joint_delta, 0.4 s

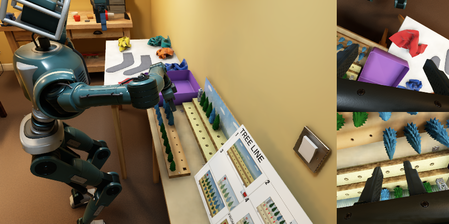R joints 112 43 -116 111 -99 70 -100, 497 -191 121, 34 -6 -94, 20 98 0, 36. L joints 154 31 -99 99 149 -105 72, 269 103 446, 0 0 -100, 0 100 0, 110. Torso joints 331. Base. Camera 86 -974 758, 35 71 -61, 90 -42 3

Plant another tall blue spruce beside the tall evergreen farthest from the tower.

R485494494505482491518500 B500500500
